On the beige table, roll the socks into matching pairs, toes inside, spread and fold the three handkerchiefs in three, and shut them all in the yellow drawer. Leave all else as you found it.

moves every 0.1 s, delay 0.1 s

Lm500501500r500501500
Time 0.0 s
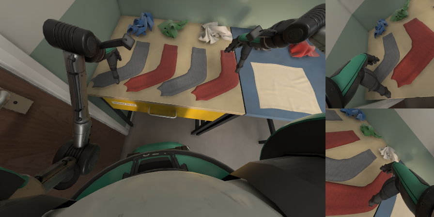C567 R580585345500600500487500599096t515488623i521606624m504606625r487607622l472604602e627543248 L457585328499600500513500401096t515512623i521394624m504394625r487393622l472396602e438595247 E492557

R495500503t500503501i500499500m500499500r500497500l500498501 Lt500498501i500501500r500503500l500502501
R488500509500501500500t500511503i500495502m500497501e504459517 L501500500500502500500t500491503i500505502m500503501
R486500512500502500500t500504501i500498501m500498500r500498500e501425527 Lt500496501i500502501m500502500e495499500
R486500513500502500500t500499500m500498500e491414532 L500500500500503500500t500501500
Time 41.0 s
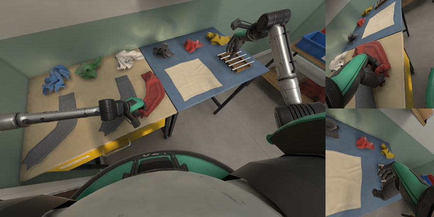C562 R592592382500600500512500599044t516517624i521576625m504576625r487576622l472578609e601572279 L472630312500600501447500415008t516460621i521438623m504436623r487436622l472435609e386551260 E492557

Lt501496499i499505499m500502500r500502500l500502500
Ll500502500
Lt501495499m500502501r500502500
Li500504499m500502500l500502500
Lt501494498i500505499m500503500r500502500
Ll500502500
Lt501494498
Li500506499m500502500r500502500
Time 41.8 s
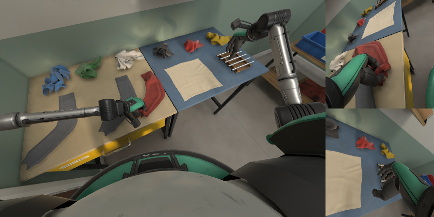C562 R592592382500600500512500599044t516517624i521576625m504576625r487576622l472578609e601572279 L472630312500600501447500415004t516459621i521441624m504440624r487442622l472440609e386551260 E492557

Lt501493498m500503500l500501500
hold
Lt501492497i500506498m500503499r500502499l500502500
Li500507498m500504499
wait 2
L499498500496500502500t501491497r500501500
L500493501493500504500l500501500
L501490503492500506500
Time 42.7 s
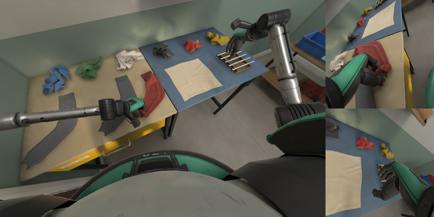C562 R592592382500600500512500599044t516517624i521576625m504576625r487576622l472578609e601572279 L472629312499600499447499415003t515459622i521442624m504441624r487444621l472442609e387550261 E492557

L502490504491500506500r500501500
L503491505489500507500i499507498m500504499
L503491506487500508500
L504492507486500509500t501490497
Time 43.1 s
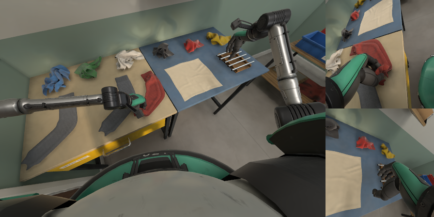C562 R592592382500600500512500599044t516517624i521576625m504576625r487576622l472578609e601572279 L472626313491599486448483416002t516459622i521442624m504441625r487445621l472443609e390547267 E492557

L505493507486500509500r500501500l500501500
L505494508487500509500t501489496i500507498
L505495508488500509500m500504499r500501500
L504497505492500506500r500501500l500501500
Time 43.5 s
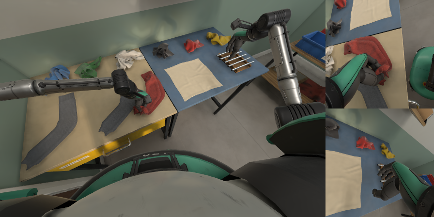C562 R592592382500600500512500599044t516517624i521576625m504576625r487576622l472578609e601572279 L474623315480592467451461422002t515459623i521442625m504442625r487446621l472444609e398544277 E492557

L502499502t501489496
Li499508497m501505498r500501500
L499499500500500500500l500501500
Lt501488495
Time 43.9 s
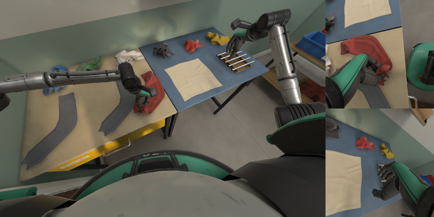C562 R592592382500600500512500599044t516517624i521576625m504576625r487576622l472578609e601572279 L475622316475588460453453425002t515459623i521443625m504442625r487446622l472445609e402544281 E492557

L500500500
hold
hold
L501500503496500503500
L503501506491500506500
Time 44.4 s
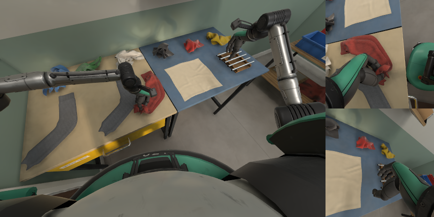C562 R592592382500600500512500599044t516517624i521576625m504576625r487576622l472578609e601572279 L475622316475588460453453425002t515459623i521443625m504442625r487447622l472445609e402544281 E492557

L505501507488500507500
L506501507489500507500
L505501507489500507500
L505501507489500508500
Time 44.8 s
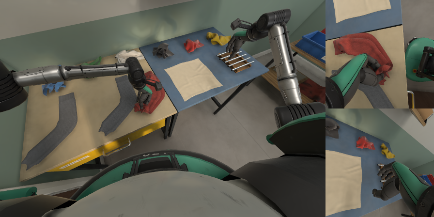C562 R592593382500600500512500599044t516517624i521576625m504576625r487576622l472578609e601572279 L476622318468579448458439433002t515459623i521443625m504442625r487447622l472445609e411544287 E492557

L504502507489500508500t501488496e530501513
L505502507489500507500e531501512
L504503507489500507500
L504505506490500507500r500501500
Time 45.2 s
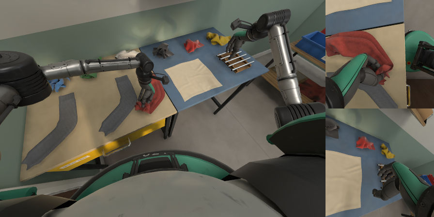C562 R592593382500600500512500599044t516517624i521576625m504576625r487576622l472578609e601572279 L477622321460566436465425444002t515459623i521443625m504443625r487447622l472445609e423545292 E492557

L504506507490500507500t501487495
L505508507490500507500
L505509507490501507500
L505509506491501506500
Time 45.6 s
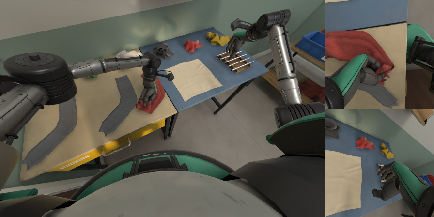C562 R592593382500600500512500599044t516517624i521576625m504576625r487576622l472578609e601572279 L479624323455552427473414456002t515459623i521443625m504443625r487447622l472445609e437549295 E492557

L503506504495500504500
Li500509498m500503499l500501500
Lr500501500
Lt501485494i499509497
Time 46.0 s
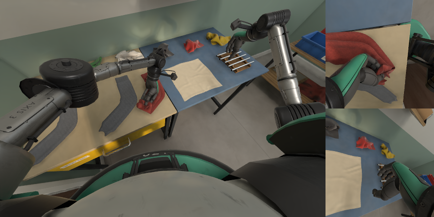C562 R592593383500600500512500599044t516517624i521576625m504576625r487576622l472578609e601572279 L480626325452543423478410463001t516461623i521443625m504446625r487448622l472446609e447552295 E492557

Lt501484494m500503498r500502500l500501500
hold
L499503500498500500500i500509497
L499502500t501487496i500507498m500501499r500499500l500499500
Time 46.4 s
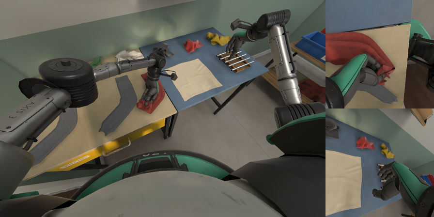C562 R592593383500600500512500599044t516517624i521576625m504576625r487576622l472578609e601572279 L480626325452543424478410463001t515461624i520444625m504447625r487450622l472447609e447552295 E492557

Lt500495499i500503499m500498500r500495500l500496500e501507498
L499501500t500504500i500496500m500493500r500489500l499492500
L499500500t499502500i500499500m500496500r500494500l500495500
L499499500t499507500i500493500m500489501r500492500l500492500e500504498
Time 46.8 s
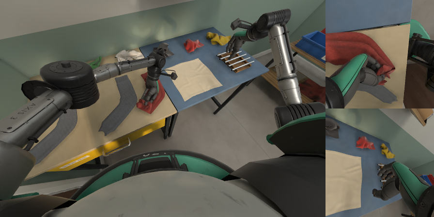C562 R592592382500600500512500599044t516517624i521576625m504576625r487576622l472578609e601572279 L480625325452543423477410464004t516464624i521443625m504446624r487442622l472441609e447553294 E492557

L500499500t499503500i500498500m500491502r500499500l501497500e501506498
L500498501t500508500i500493500m500485501r500494500l500493500e501504498
L500497501t500501500i500499500m500488501r500499500l500499500
L501495502501500499500t500505500i500494500m500484501r500493500l500494500
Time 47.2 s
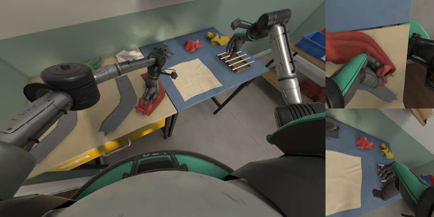C562 R592592382500600500512500599044t516517624i521576625m504576625r487576622l472578609e601572279 L480624325452542423478409464017t515470624i521437625m504439624r487437622l472435609e447554294 E492557

L502493504503500498500t500501500i500498500r500498500l500498500
L504491508505500497500t500507500i500493500m500484500r500493500l500492500
L506488511505500497500t500503500i500498500m500491500r500498500l500497500
L508486513505500497500t500507500i500493500m500490499r500493500l500493500
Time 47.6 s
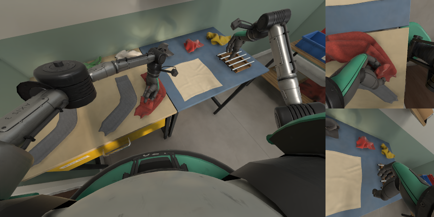C562 R592592382500600500512500599044t516517624i521576625m504576625r487576622l472578609e601572279 L482621327453548425475412460032t515474624i521432625m504423625r487432622l472429609e445553294 E492557

L509485514505500497500t500505500m500498500r500494500l500495500
L506489510m500504500
L503495504i500498500m500508501
hold
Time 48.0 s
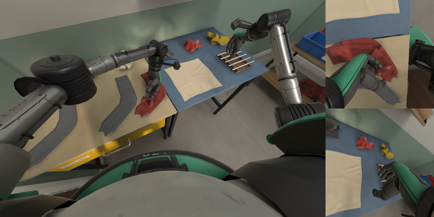C562 R592592382500600500512500599044t516517624i521576625m504576625r487576622l472578609e601572279 L484617332455553428472415455041t515480624i521427625m504421625r487425622l472424609e446550295 E492557

hold
hold
hold
L496500496506500496500
L493500491512500492500i500501500m500501500r500501500
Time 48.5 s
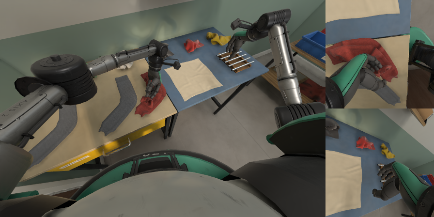C562 R592592382500600500512500599044t516517624i521576625m504576625r487576622l472578609e601572279 L485617332455553428472415455039t515480624i521426625m504426625r487425622l472424609e446549295 E492557

L490499487515500490500
L491499486515500490500r500502500l500502500
L492500486515500490500r500501500l500501500e453496486
L493500486515500490500r500501500l500502500
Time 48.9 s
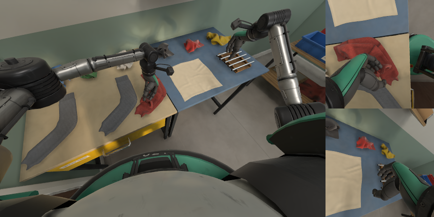C562 R592592382500600500512500599044t516517624i521576625m504576625r487576622l472578609e601572279 L482617328463573442462431438038t515480624i521427625m504427625r487427622l472424609e426549292 E492557

L492500486514500490500r501500500l500499500
L491500486514500490500r500501500l500501500
L491501487514500490500t500499500r500499500l500499500
L491501486514500490500t501500500r500501500l500501500
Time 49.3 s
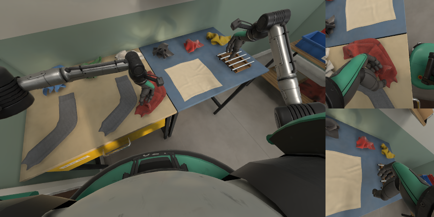C562 R592593382499600500512500599044t516517624i521576625m504576625r487576622l472578609e601572279 L479618323474588459454452426038t515480624i521427625m504427625r488427622l472425609e409549285 E492557

L491501486514500490500t501495500i500502500m500501500r500505500l500505500
L492501486515500490500t500499500i500501500r500502500l500501500
L492501486515500491500t500495500i500503500m500502500r500504500l500504500
L491502485515500491500t500502500i500499500m500501500r500497500l500497500
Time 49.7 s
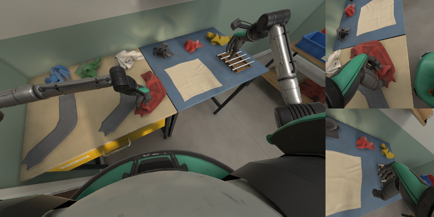C562 R592593382499600500512500599044t516517624i521576625m504576625r487576622l472578609e601572279 L476619318487597479449475418034t515477624i521428625m504427625r487430622l472427609e396550273 E492557

L491502486514500490500i500499500
L492502486513500490500m500499500
L495501491509500494500t500501500
hold
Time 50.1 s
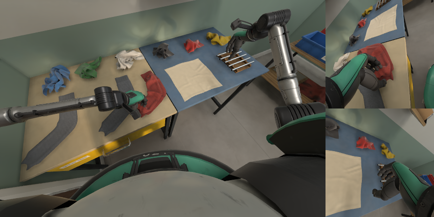C562 R592593382499600500512500599044t516517624i521576625m504576625r487576622l472578609e601572279 L473620313499600499447498415036t515479624i521428625m504428625r487427622l472425609e386551260 E492557

L500500500
hold
hold
hold
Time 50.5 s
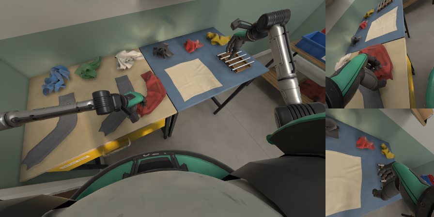C562 R592593382500600500512500599044t516517624i521576625m504576625r487576622l472578609e601572279 L473620313500600500447500415036t515479624i521428625m504427625r487427622l472425609e385551257 E492557

hold
L503505507500502500500t500501500i500499500m500499500r500499500l500499500
L507510513500504500500t500503500i500497500m500497500r500497500l500497500
L507512513500505500500
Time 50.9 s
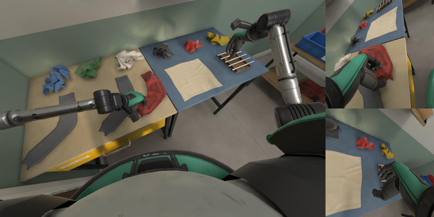C562 R592592383500600500512500599044t516517624i521576625m504576625r487576622l472578609e601572279 L473621315500600500445500416037t515479624i521427625m504427625r487427622l472425609e386552258 E492557

L505511509500504500500e506501510
L502511505
L501510501500501500500
L500509499
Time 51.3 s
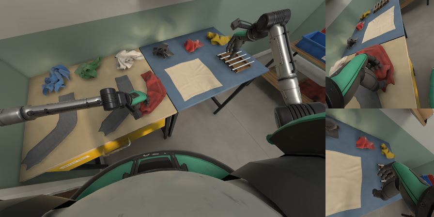C562 R592592382500600500512500599044t516517624i521576625m504576625r487576622l472578609e601572279 L475626318499600500442500419042t515482624i521425625m504424625r487424622l472422609e388553262 E492557

L500508499
L500508500
L500507500
L500505499
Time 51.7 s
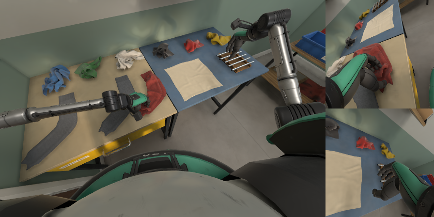C562 R592592382500600500512500599044t516517624i521576625m504576625r487576622l472578609e601572279 L475629318500600500441500419042t515482624i521425625m504425625r487424622l472422609e389554262 E492557

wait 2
L499504499499500500500
Lt500498500i500501500r500504500l500504500
Lt500493500i500503500m500500501r500505500l500505500
Lt500498500i500502500m500501501r500501500l500502500
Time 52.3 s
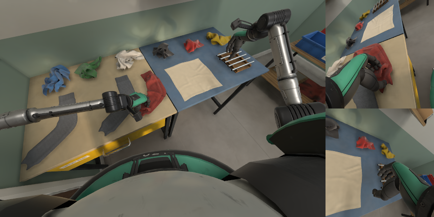C562 R592592382500600500512500599044t516517624i521576625m504576625r487576622l472578609e601572279 L475629319500600501441501419041t515481624i521425625m504426624r487425622l472423609e389555262 E492557

Lt500496500i500502500m500500501r500503500l500503500
L499504498t500492498i500505499m500502500r500503500l500503500
Lt500499500i500503500m500503501r500501500l500501500
Lt500496500i500503500m500500501r500502500l500502500
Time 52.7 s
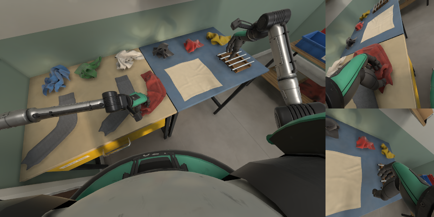C562 R592592382500600500512500599044t516517624i521576625m504576625r487576622l472578609e601572279 L475629319500600501441501419033t515475624i521428625m504427624r487429622l472428609e389555262 E492557

Lt500504501i500500501m500500501r500499500l500499500
Lt500501500i500503500m500503501r500501500l500501500
Lt500501500
Lt500501500i500501500m500500501r500502500
Lt500495499i500503499r500504500l500504500
Lt500499500i500502500m500501501r500502500l500502500
